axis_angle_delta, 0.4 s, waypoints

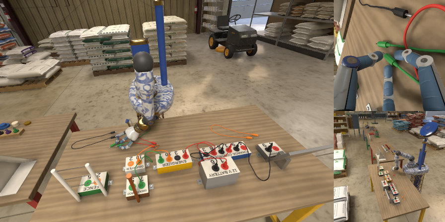R 371 -192 18, 5 -79 -61, -4 61 -79, 26, tips 0 -22 147, 19 7 146, -19 8 146. Base. Camera 1033 41 714, -80 8 -60, 15 99 -6

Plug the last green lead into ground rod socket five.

position: 0.0 -0.1 -0.2; rotation: -0.34 -0.75 0.57 0.1; gripper: 1.9; thumb: 0.0 0.4 0.0; index: -0.2 0.2 0.0; middle: 0.2 0.2 0.0
base: 0.0 0.0 0.0
